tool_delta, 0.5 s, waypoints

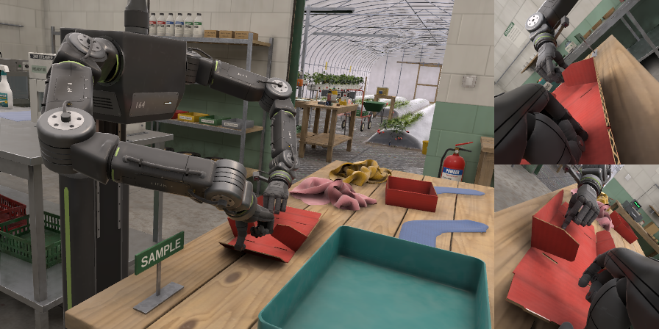R 35 361 795, 9 99 13, 54 -16 83, 29, tips 12 8 91, 14 64 92, 5 37 62, -8 34 56, -18 32 50. L 80 384 988, -9 91 -40, 21 41 89, 0, tips 18 -37 68, 14 -42 105, 5 -36 62, -8 -34 56, -19 -32 50. Base. Camera 394, 2 23 97, 100 -8 0

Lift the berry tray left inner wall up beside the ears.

R509544497470500500495t500501500i501491500m500500499r500500500l500500500 L501503507499500500500t500500500i499493501m500500500r500500501l500500500 B500500500
